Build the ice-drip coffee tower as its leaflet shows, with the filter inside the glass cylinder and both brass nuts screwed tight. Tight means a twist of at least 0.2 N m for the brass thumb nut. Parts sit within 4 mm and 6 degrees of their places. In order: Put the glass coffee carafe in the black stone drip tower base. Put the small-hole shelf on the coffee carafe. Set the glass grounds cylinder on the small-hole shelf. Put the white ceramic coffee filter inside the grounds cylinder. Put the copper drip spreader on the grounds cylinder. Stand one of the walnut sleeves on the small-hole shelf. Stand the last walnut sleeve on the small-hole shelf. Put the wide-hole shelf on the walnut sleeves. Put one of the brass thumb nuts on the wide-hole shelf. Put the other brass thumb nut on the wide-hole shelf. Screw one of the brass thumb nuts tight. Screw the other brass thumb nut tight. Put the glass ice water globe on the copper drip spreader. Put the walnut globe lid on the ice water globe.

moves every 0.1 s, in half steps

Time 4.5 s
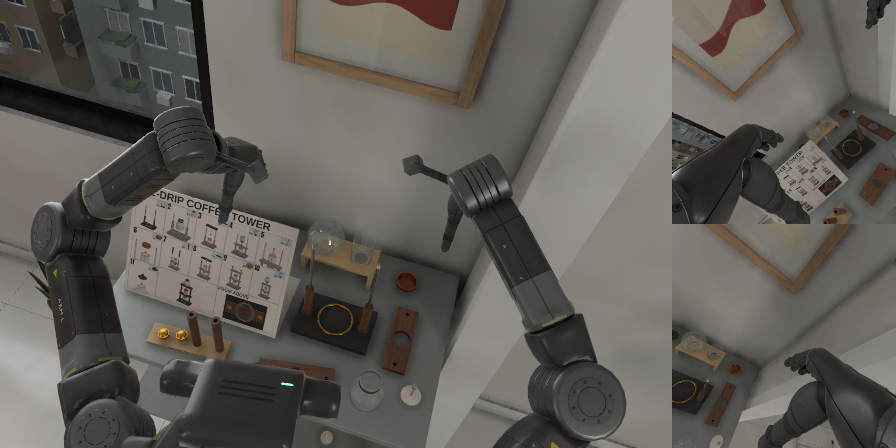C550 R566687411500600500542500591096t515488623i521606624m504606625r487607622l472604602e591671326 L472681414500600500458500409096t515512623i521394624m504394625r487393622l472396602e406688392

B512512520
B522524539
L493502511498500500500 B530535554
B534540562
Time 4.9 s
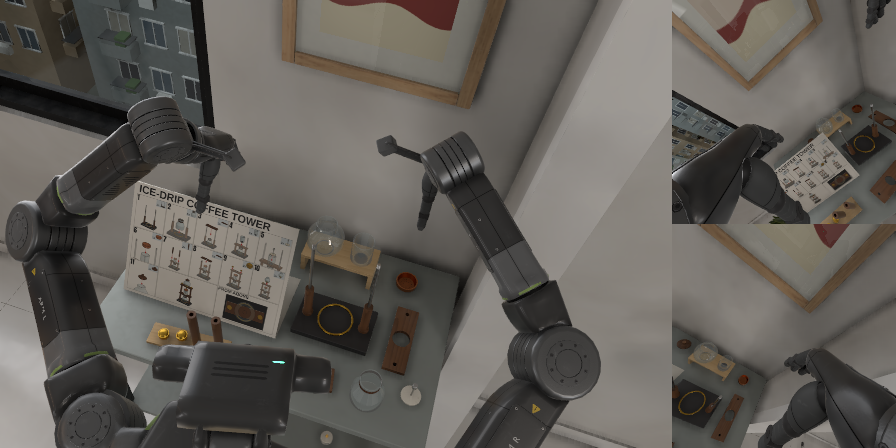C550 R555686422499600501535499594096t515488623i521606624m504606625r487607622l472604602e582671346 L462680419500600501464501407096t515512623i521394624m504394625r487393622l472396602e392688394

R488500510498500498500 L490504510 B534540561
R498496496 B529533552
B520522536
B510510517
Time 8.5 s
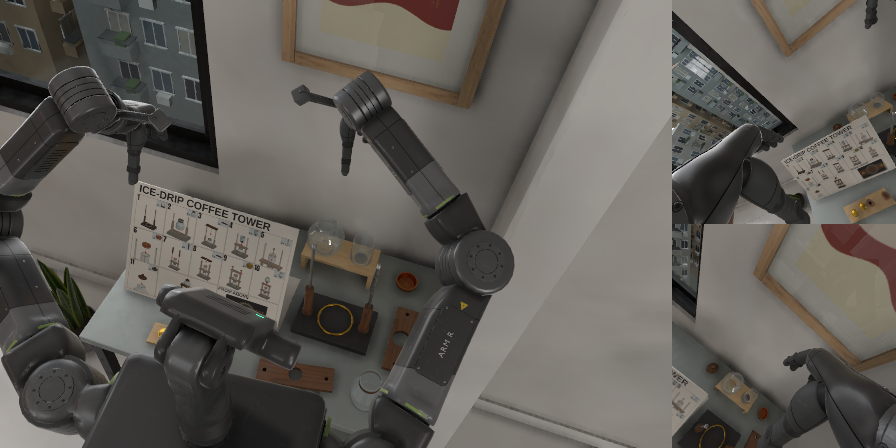C550 R519686453500600500518500598096t515488623i524605624m506606625r490540576l479538575e565671377 L428681434500600499481500402096t515512623i521394624m504394625r487393622l472396602e370688395

Rl500500488
Rl501500498
Rl501500498
Li501500500r500513502l500503502
Li502500500m501500500r501546492l502524507
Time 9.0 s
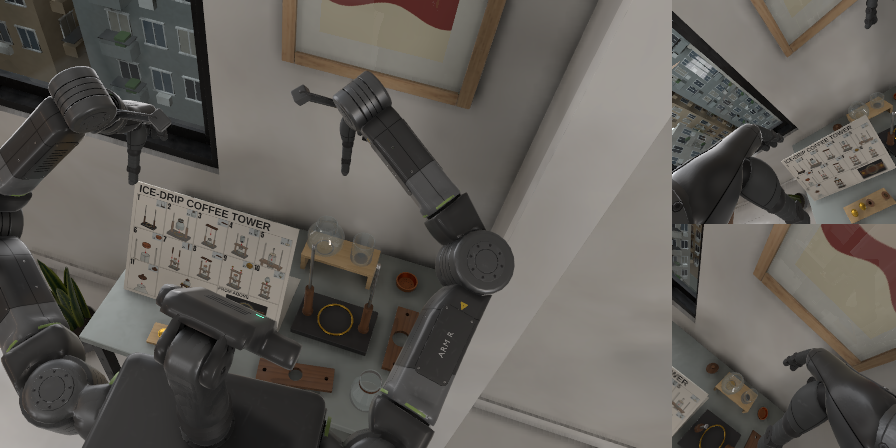C550 R519686454500600500518500598096t515488623i524605624m506606625r490540567l479538561e565671377 L428681434500600499481500402096t515512623i521394624m504394625r487396622l472396603e370688395

Lm502500500r502561468l506556494
Rl500501499 Li502500500r502551450l507561465
Lr501521456l504539454
Lr501505475l502511464
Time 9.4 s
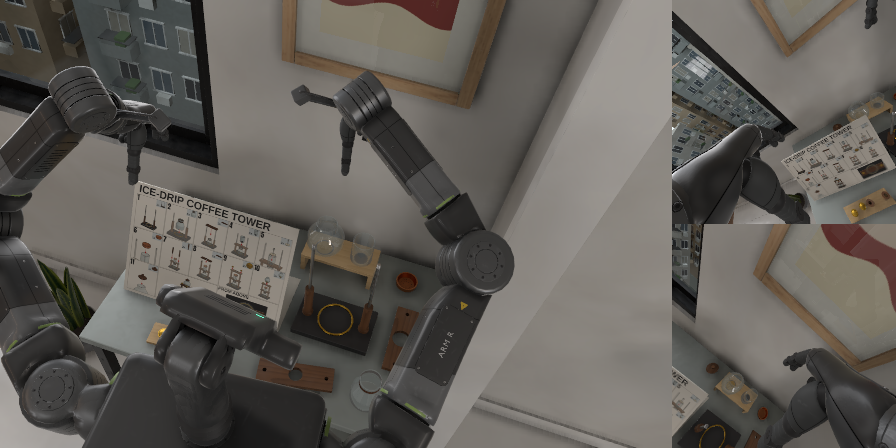C550 R519686454500600500518500598096t515488623i524605624m506606625r490540566l479539560e565671377 L428681434500600499481500402096t515512623i523395624m506394625r490459583l478459585e370688395

Ll500500488
Lr501500496l501500498
Lr500500498l501500498
R496500495500500504500
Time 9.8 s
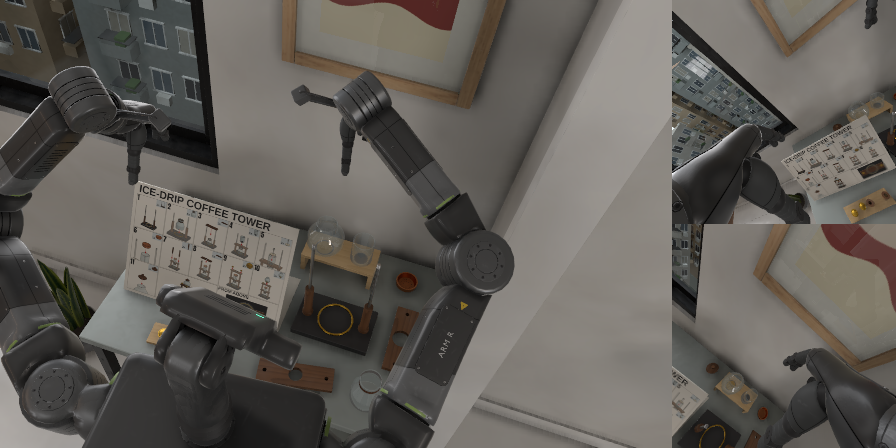C550 R519686454500600500518500598096t515488623i524605624m506606625r490540566l479539560e565671377 L428681434500600500481500402096t515512623i524395624m506394625r490460567l479462563e370688395

R487504495501500511500 Lr500500499
R478508495500500518500e507504497
R468512493501500524500e511502495 Ll500499499
R456514492498500532500e512500492
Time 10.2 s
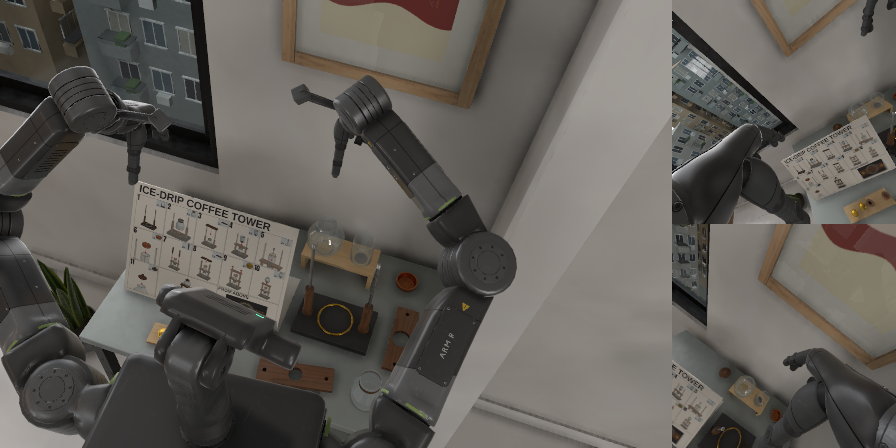C550 R514688453488599499518503598096t515488623i524605624m506606625r490540566l479539560e566672377 L428681434500600499481499402096t515512623i524395624m506394625r490460566l479461560e370688395

R445516487497500539500e514504493
R437518484494502547500e517510494
R429516477490506556500e521512492
R423514470484508563500e522514491
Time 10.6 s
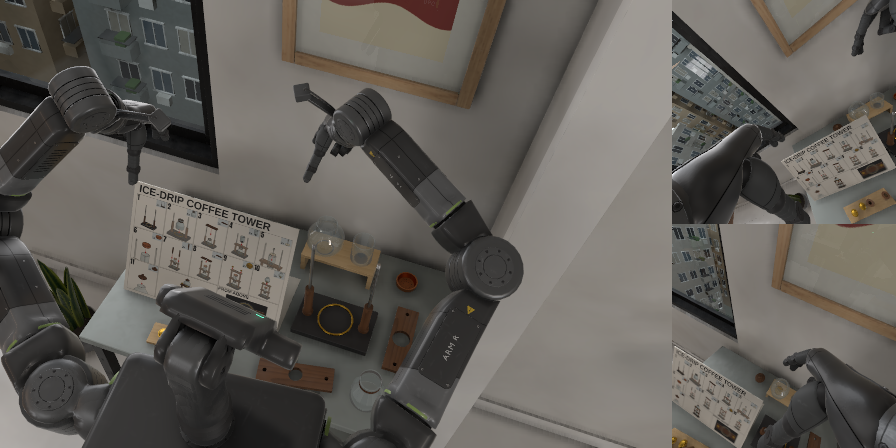C550 R500692450458591495518514597096t515488623i524605624m506606625r490540566l479539560e569673375 L428681434500600499481500402096t515512623i524395624m506394625r490460566l479461560e370688395

R422506462477512571500e527514487
R422496458471514578500e529516486
R428480453463518585500e532518484
R436464451457520590500e537520480
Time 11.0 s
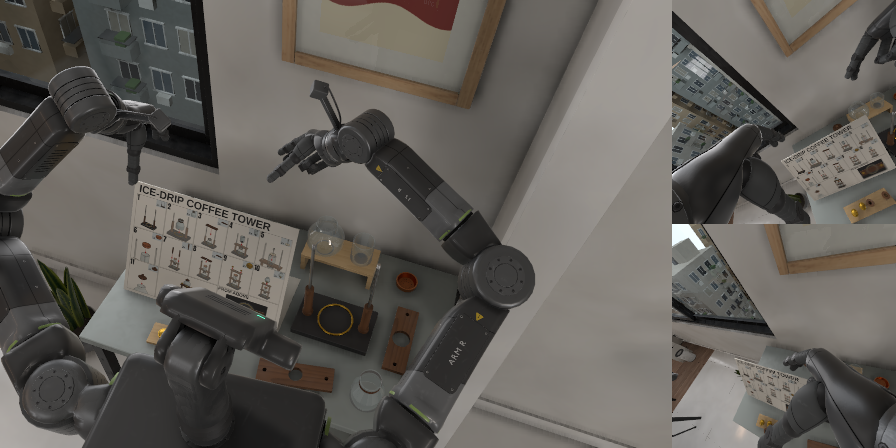C550 R486690443424563486514537592096t515488623i524605624m506606625r490540566l479539560e574676373 L428681434500600499481499402096t515512623i524395624m506394625r490460566l479461560e370688395

R450442451451522595500e540518476
R469424455444526600500e542520473
R490406461437526604500e546522467
R514398469431528605500e550524460
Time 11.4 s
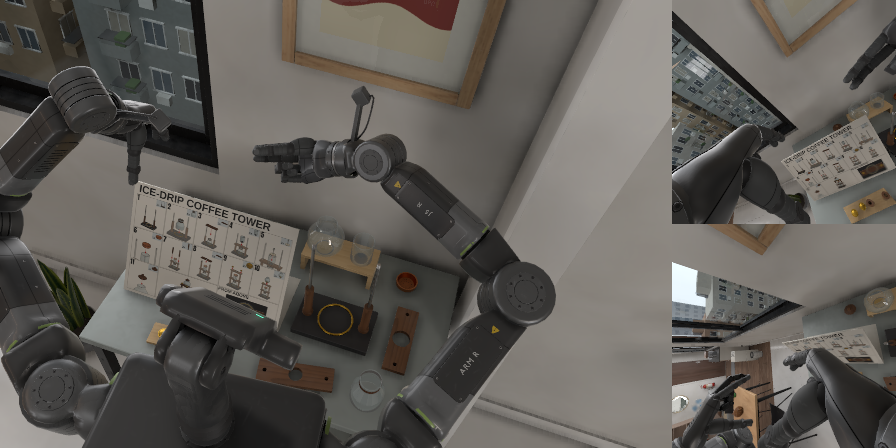C550 R478673434401493491489574566096t515488623i524605624m506606625r490540566l479539560e582679368 L428681434500600499481499402096t515512623i524395624m506394625r490460566l479461560e370688395

R538396482425528607500e547524459
R559404494420528606500e548528457
R578418504415528608500e545528456
R595438512409526606500e545528451
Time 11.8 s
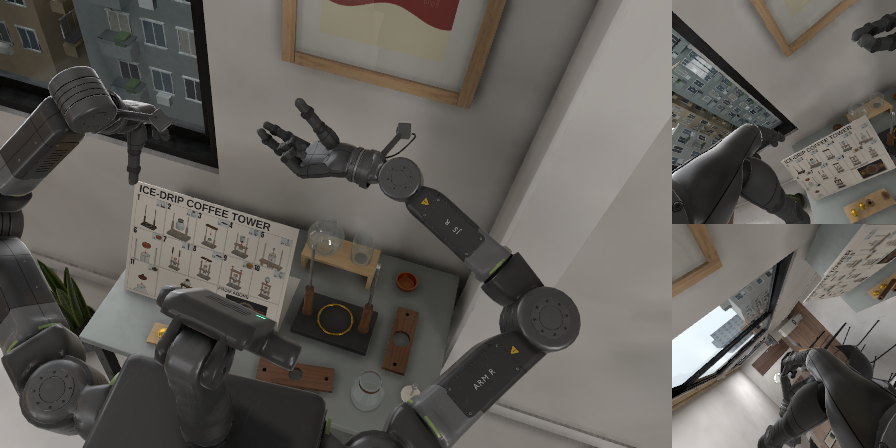C550 R490654435427438529445578529096t515488623i524605624m506606625r490540566l479539560e590683360 L428681433500600500481500402096t515512623i524395624m506394625r490460566l479461560e370688395

R607462519405528606500e544526448
R616492524402526605500e541528447
R617520521403526603500
R616550515402528601500
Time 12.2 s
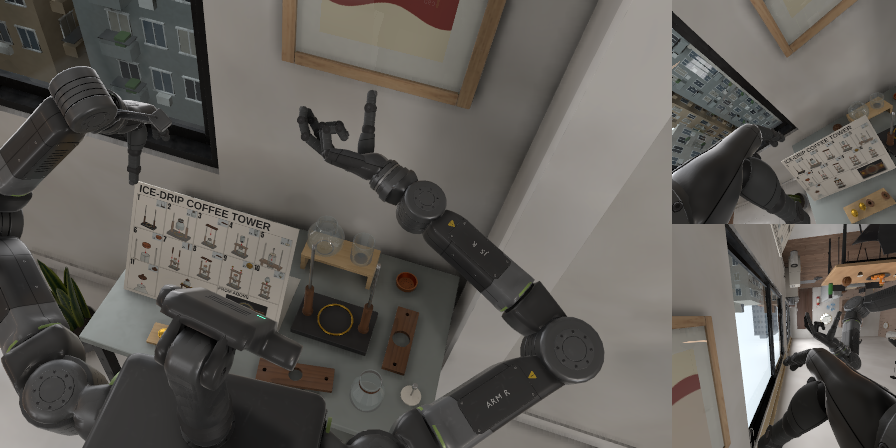C550 R513654442480443580407536503096t515488623i524605624m506606625r490540566l479539560e598687351 L428681434500600499481500402096t515512623i524395624m506394625r490460566l479461560e370688395

R609574505404528595500
R599598494405528593500
R586614480405530588500e527526445
R573624462407532583500e523526447
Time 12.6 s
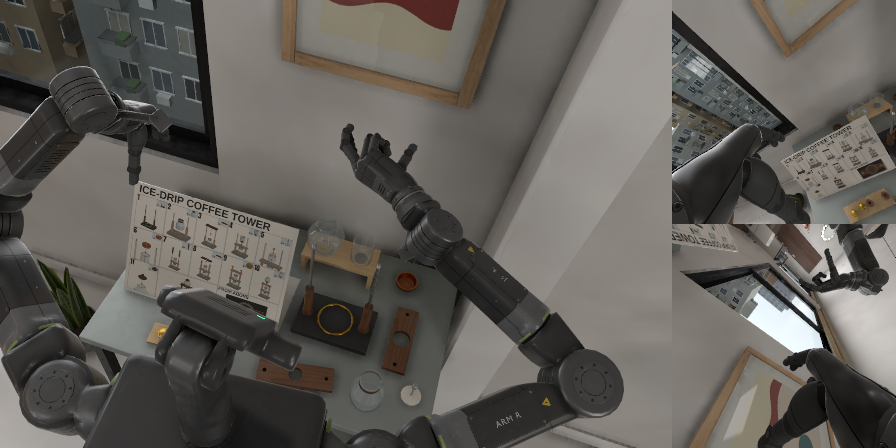C550 R533675442515502599403483515096t515488623i524605624m506606625r490540566l479539560e604691340 L429681433500600499481499402096t515512623i524395624m506394625r490460566l479461560e370688395

R559632447409532578500e519518447
R547632433412534571500e517516447
R535628421418534564500
R523620411421534556500
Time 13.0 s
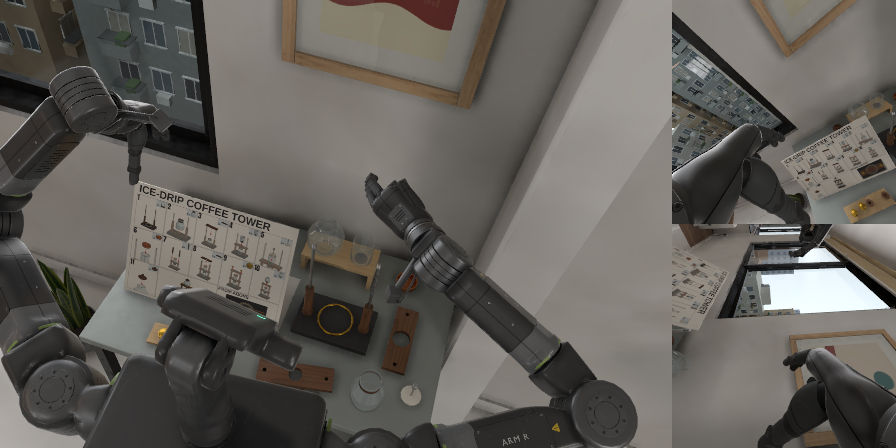C550 R542702429520562576423462551096t515488623i524605624m506606625r490540566l479539560e608695330 L429681433500600500481500402096t515512623i524395624m506394625r490460566l479461560e370688395

R514610404424532550500
R507596401430530543500
R503584401435528536500
R499572407441526529500
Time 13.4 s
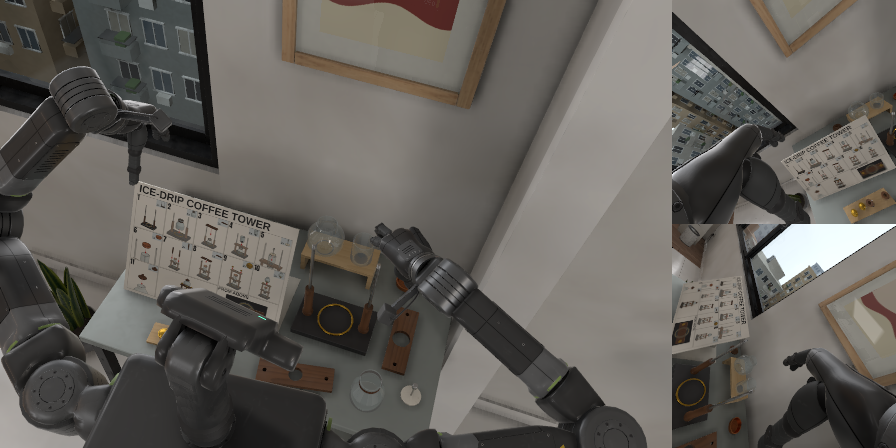C550 R544719412512590542442472576096t515488623i524605624m506606625r490540566l479539560e610698322 L429681433500600500481500402096t515512623i524395624m506394625r490460566l479461560e370688395

R498558414449524523500
R496548422456520519500
R496536433463516516500
R495528444468512511500
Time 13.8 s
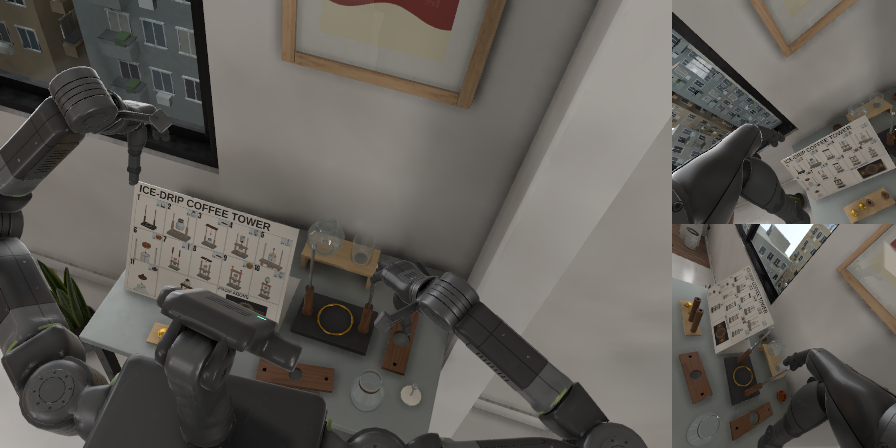C550 R543731394502600510457492590096t515488623i524605624m506606625r490540566l479539560e610699316 L429681433500600500481500402096t515512623i524395624m506394625r490460566l479461560e370688395

R496518460477510507500
R496512473485506505500
hold
hold
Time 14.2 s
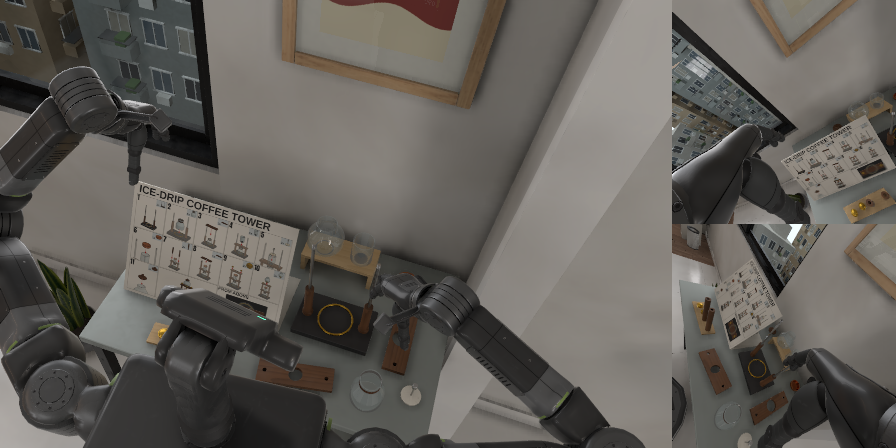C550 R543733389500600500460500592096t515488623i524605624m506606625r490540566l479539560e610700315 L429681433500600500481500402096t515512623i524395624m506394625r490460566l479461560e370688395

hold
R500498500
hold
hold
R499496498
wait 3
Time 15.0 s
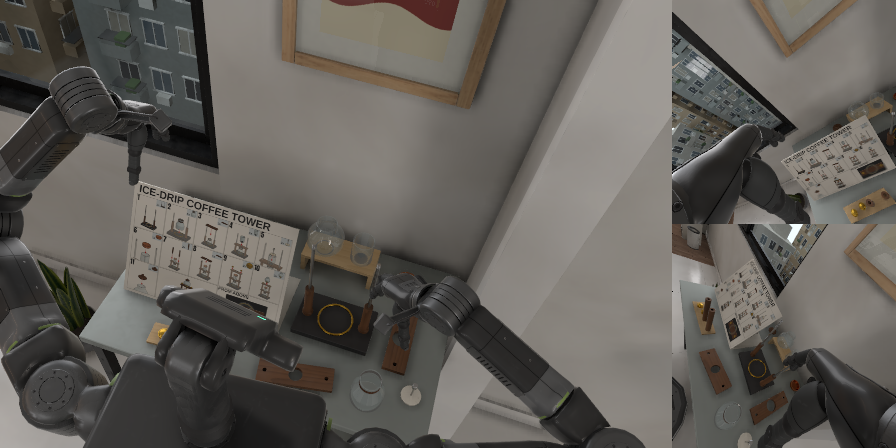C550 R543733389500600500460500592096t515488623i524605624m506606625r490540566l479539560e610700315 L429681433500600500481500402096t515512623i524395624m506394625r490460566l479461560e370688395

L510482493t500497501i500506501m500503500e506482499
L524468486t500491501i500512501m500509500e515462499
L553480472t500488501i500514501m500512500e518448496
L578510460500498500500t500489500i500505500m500512500e514448491
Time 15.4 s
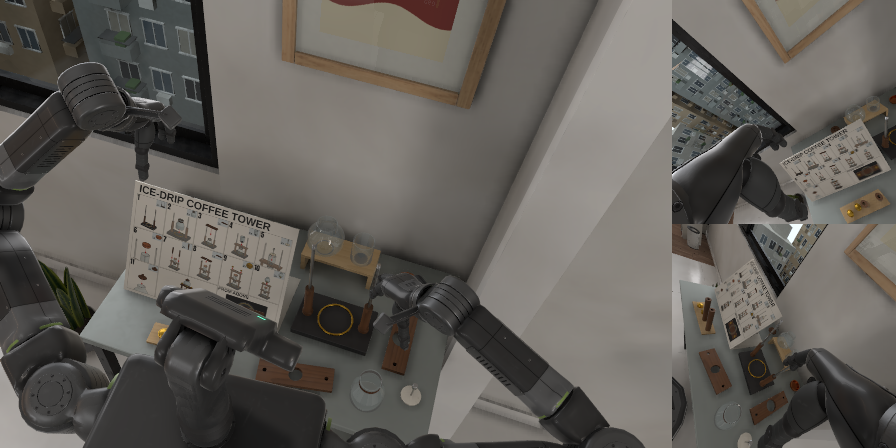C550 R543732389500600500460500592096t515488623i524605624m506606625r490540566l479539560e610700315 L433678431500600500482500402085t515504624i524406626m506402625r490460566l479461560e372682395

L591544454t500496500i500504500m500505500e513452489
L589562455t500499500i500500499m500501500e514458491
L584576457t500491501i500506500m500504500r500500499l500500499e515466495
L578582460499498498500t500497500i500501500m500502500r499500500e525478506
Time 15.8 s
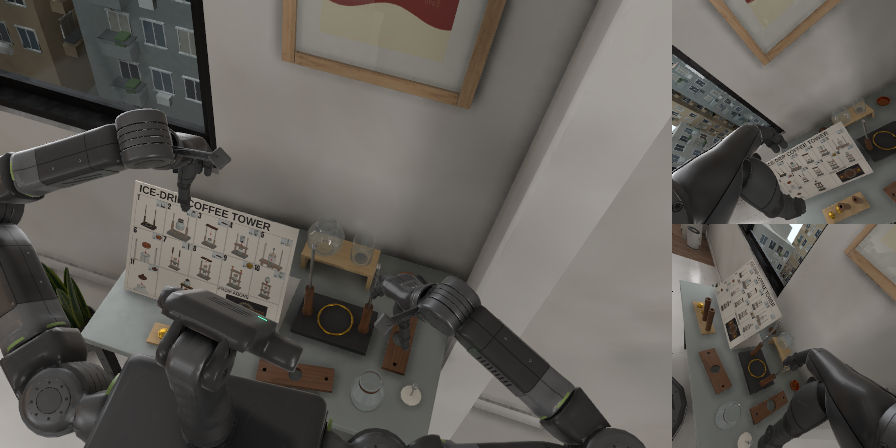C550 R543733389500600500460500592096t515488623i524605624m506606625r490540566l479539560e610700315 L450688423499600500483500402074t515498625i524410625m506408625r490460566l479461560e375674394

L575588461t500491501i500504501m500505500r500500499e538492519
L573590462t500502500i500498500m501500500r500500501
L569594464500498500500
L566596466t500504499
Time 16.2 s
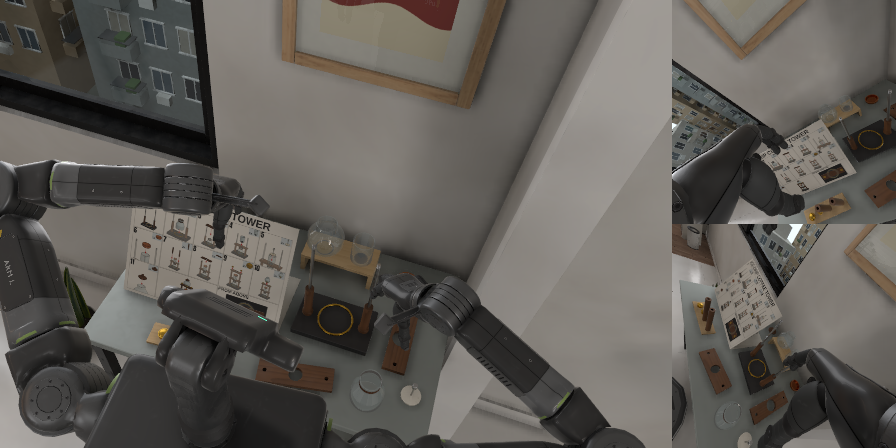C550 R543733389500600500460500592096t515488623i524605624m506606625r490540566l479539560e610700315 L466707416499600500484500401070t515495625i524410625m507410625r490460566l479461559e383674399

L564600467m500499500l500500501
L560600469
L557604470499498498500
L555604471e575534530
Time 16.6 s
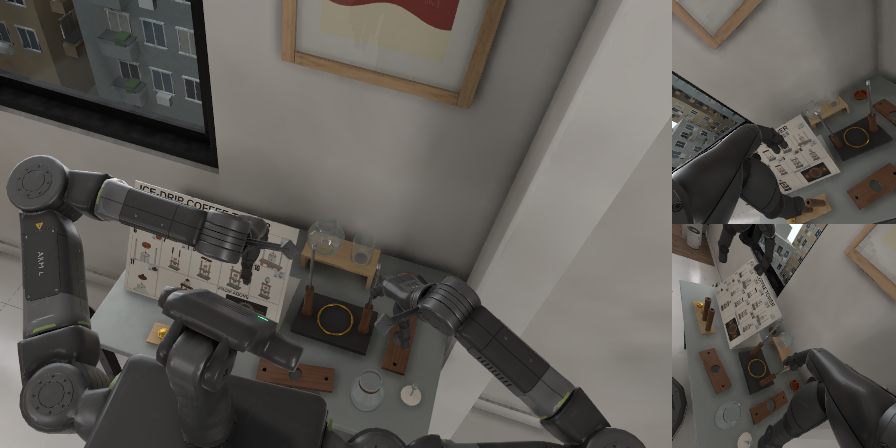C550 R543733389500600500460500592096t515488623i524605624m506606625r490540566l479539560e610700315 L478727410500600499485499401072t515497624i524410625m507410625r490460567l478461560e396679406

L551606473
L550606474502498499500
L546610475
R498502501t500503501i500494501m500497500 L542610477
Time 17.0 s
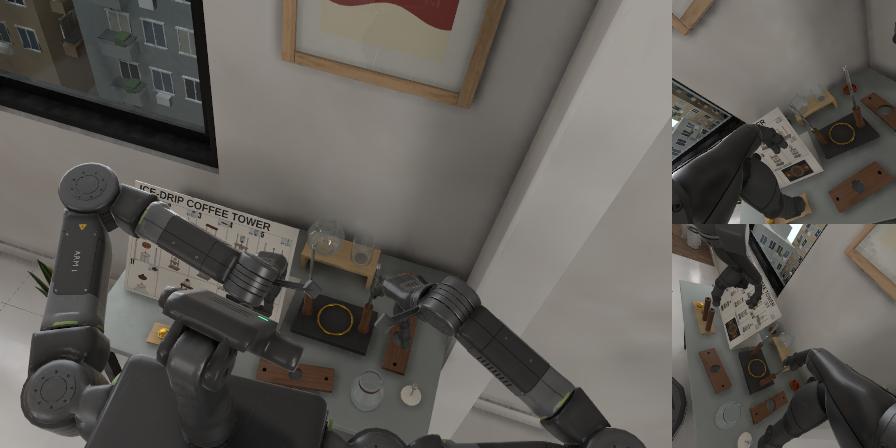C550 R543733389500600500460500592096t515488623i524605624m506606625r490540566l479539560e610700315 L488747406500600500486500401072t515497624i524410625m507410625r490460567l478461560e410688411

R497518499t500508501i500489501m500492500e498502496 L539612479500498500500e568564512
R496542500t500512501i500486501m500488500 L535612481e563566507
R496572500t500511500i500488500m500488500e501514493 L533614482e562566503
R497594499t500511500i500496500m500489500 L530616483499498498500e555574498
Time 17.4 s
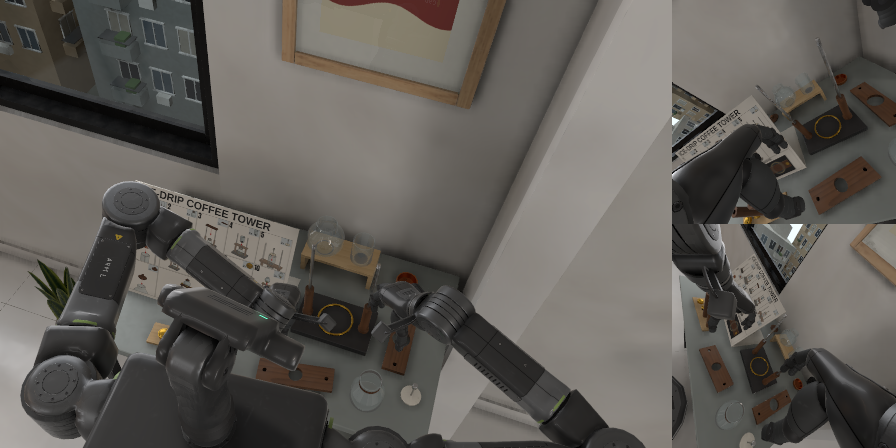C550 R543742389500600500460500592076t515501624i524589626m506593625r490540566l479539560e610700314 L495769402499600500487500401072t515497624i524410625m507410625r490460567l478461560e422700413

R499610498499502498500t500505500i500497500m500495500 L526620485e548582494
R497612499i500499500m500499500 L523616487e542576491
R497614499t500508500i500495500m500497500r500500499l500500499 L517618489502498499500e538578486
R497616499t500502500i500499500m500498500 L512620492e534576483
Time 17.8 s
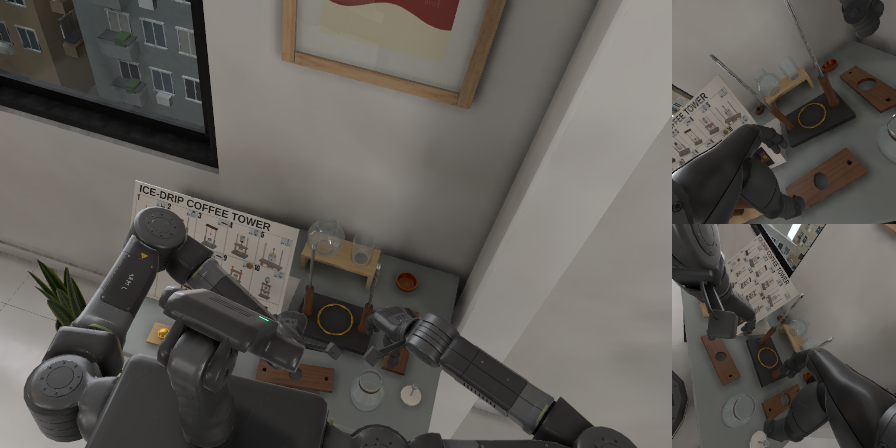C550 R543764389500600499461501592065t515508624i524586626m506589625r490540566l479539560e611705314 L499791400500600500489500401072t515497624i524410625m507410625r490460567l478461560e430715412

R497614499t500507500i500497500m500496500 L510614493e518590478
R497616499t500497500i500502500m501500500 L506608495e504596476
R497610499r500500501 L503584496e492588475
R497602499i500502500m500501500l500500501 L499560498e487570477
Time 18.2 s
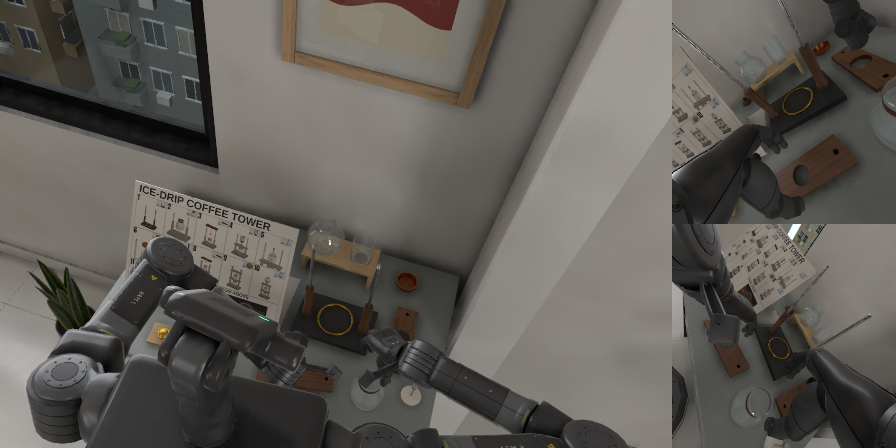C550 R543785389500600499461501592066t515507624i524587626m507587625r490540566l479539559e610711318 L501810399499600500489500401072t515497624i524410625m507410625r490460567l478461560e432731408

R497578499 L500528500e489540486
R499554498 L497512499
R500528500 L498500501
L497498499500498500500
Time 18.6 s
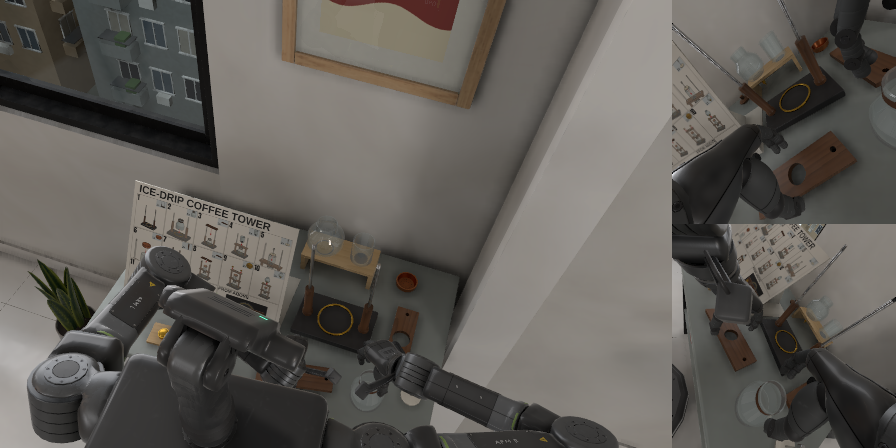C550 R543795389500600500461500592067t515506624i524588626m506588625r490540566l478539560e609715322 L501813399500600500489500401072t515497624i524410625m507410625r490460567l478461560e431737406

hold
hold
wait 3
R496496500 L497496499
hold
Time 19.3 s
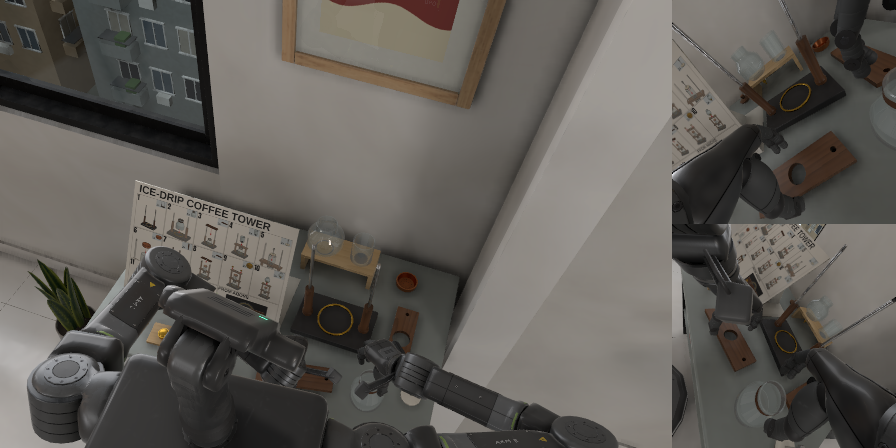C550 R543795389500600500461500592067t515506624i524588626m506588625r490540566l478539560e609715322 L501813399500600500490500401072t515497624i524410625m507410625r490460567l478461560e431737406

hold
hold
R500510500
R499522498500498500500t500503500i500498500m500497500
R499532498t500504500i500499500m500498500r500500499l501500499
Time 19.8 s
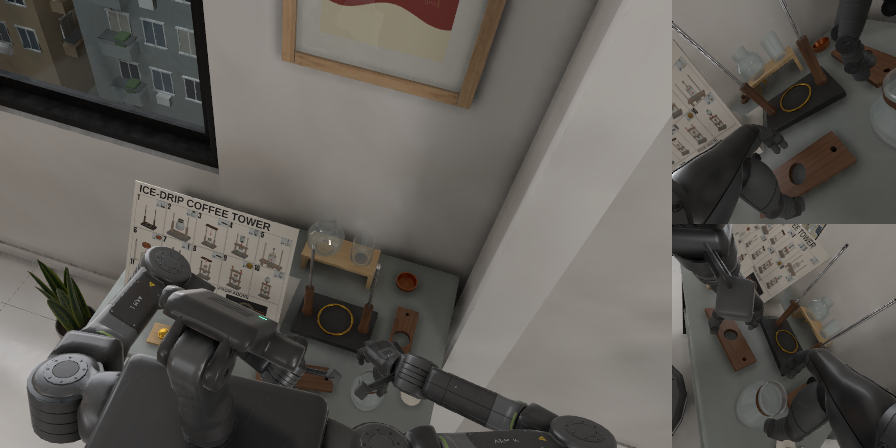C550 R543797389500600500461500592066t515506624i524587626m506587625r490540566l478539560e609716322 L500813399500600500490500401072t515497624i524410625m507410625r490460567l478461560e431736406

R497530499t500510500i500496500m500495500r500500498l501500498
R498526501t500501500i500499500m500499500r500500499l501500500
R498522501i500499500
R497512499r500500501l500500501
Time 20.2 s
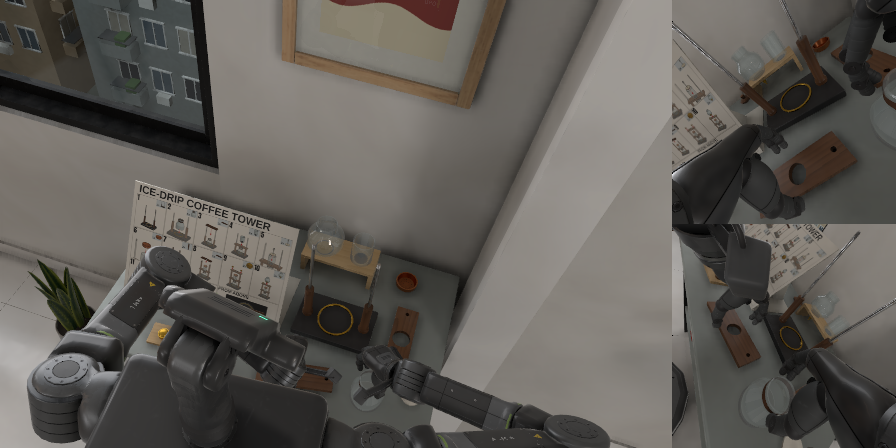C550 R543802389500600500460500592059t515511624i524585626m506584625r490540565l479539559e608718324 L500813399500600500490500401072t515497624i524410625m507410625r490460567l478461560e431736406

hold
hold
Rt500503500i500498500m500497500
Rt500505500i500496500m500495500
Rt500505500i500496500m500495500
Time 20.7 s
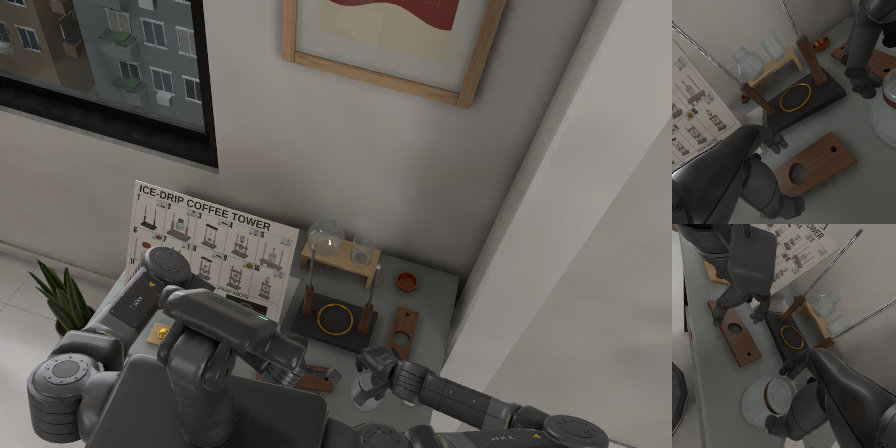C550 R543803389500600500460500592056t515511624i524583626m506582625r490540566l479539560e608719324 L500813399500600500490500401072t515497624i524410625m507410625r490460567l478461560e431736406

Rt500505500i500495500m500495500
Rt500504500i500495500m500495500
Rt500504500i500495500m500495500
Rt500499500i500495500m500499500
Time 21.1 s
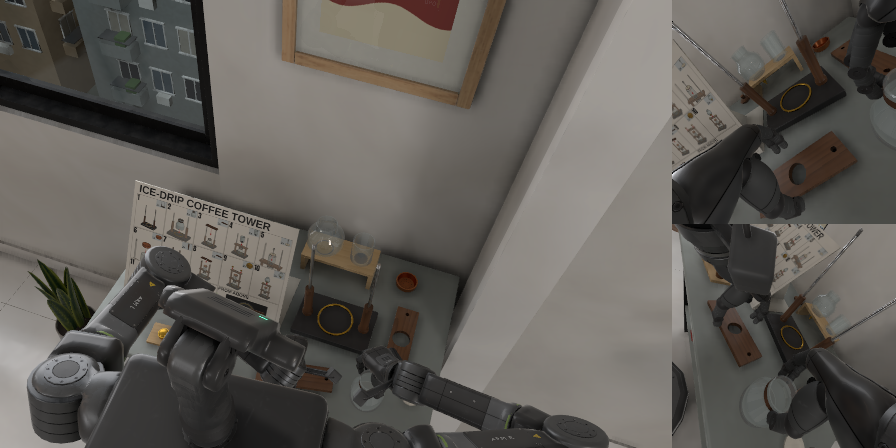C550 R543803389500600500460500592047t515515625i524577626m506577626r490540566l479539560e608719324 L500813399500600500490500401072t515497624i524410625m507410625r490460567l478461560e431736406

Ri500498500
Rt500507499i500497499m500496499r500500499l500500499
Rt501517498i499494499m500492498r500500497l500500497
R499494498t501522496i499491498m500490497l501500497
R497476499r500500497
R498450501t501521496i499489498m500489497r500500497l501501497
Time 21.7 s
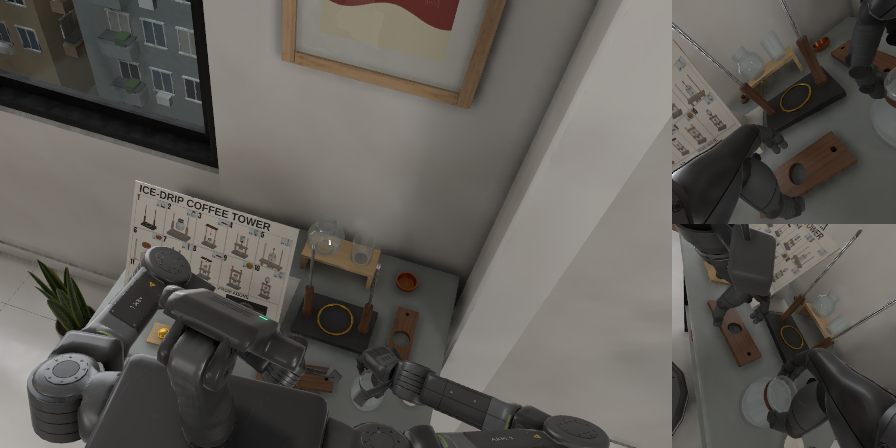C550 R543802389500600500460500592044t515517624i524576625m506576625r490540563l479539557e608718324 L501813399500600500490500401072t515497624i524410625m507410625r490460567l478461560e431736406

R498414501500502500500
R498390501500504500500r500500497
R497374499500508500500r500500497l500500498
R496372500500512500500
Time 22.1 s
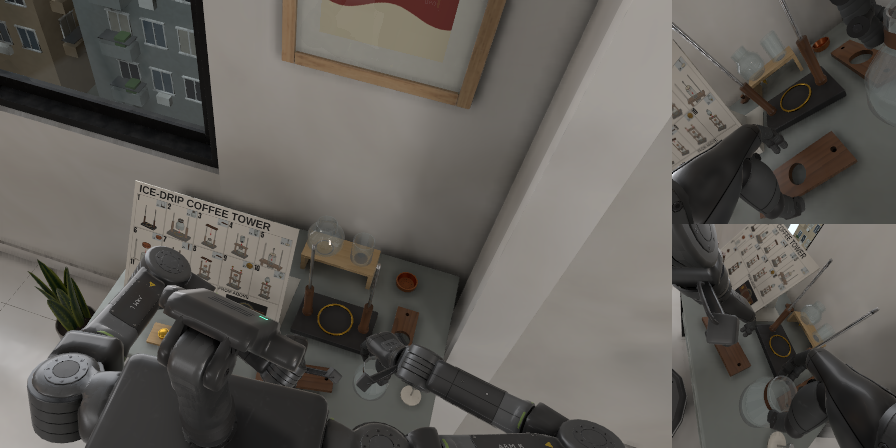C550 R543784389500600500463500593044t515517624i524575625m506576625r490540560l479540554e610712319 L501813399500600500490500401072t515497624i524410625m507410625r490460567l478461560e431736406

R495372504500516500500
R493372512500516500500r500501498l500501498
R490374525498516501500
R482378536498516501500
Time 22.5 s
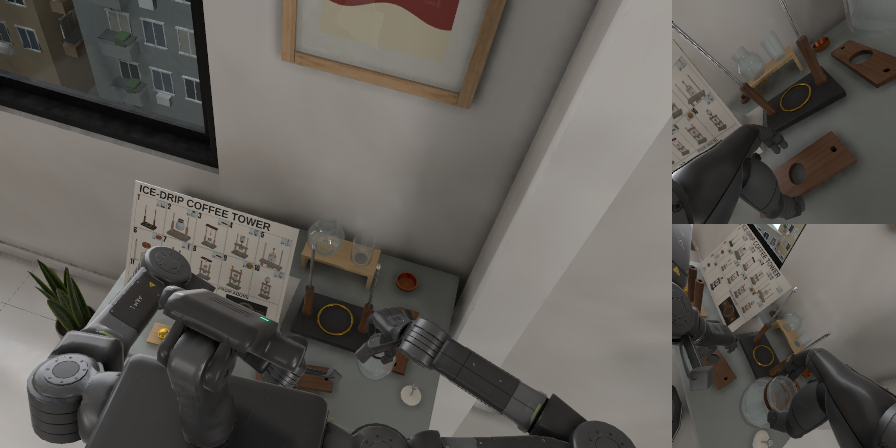C550 R542760391500600500472500596044t515517624i524575625m506576625r490541557l479541552e610706318 L500813399500600500490500401072t515497624i524410625m507410625r490460567l478461560e431736406

R479384548500516500500t502521496r499501499l500501499e492462571
R475388559500516500500
R472396571500516500500
R468404580500516500500r500502499
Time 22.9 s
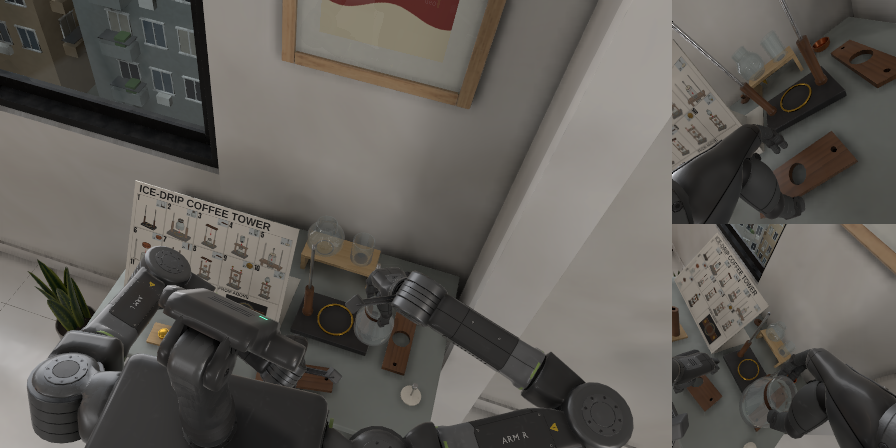C550 R538740401499600500482500598044t515517624i524575625m506576625r490541556l478542551e608699333 L500813399500600500490500401072t515497624i524410625m507410625r490460567l478461560e431736406

R463416589500518500500
R460428597499518498500e452452603
R458444605500516500500
R457464608502516499500
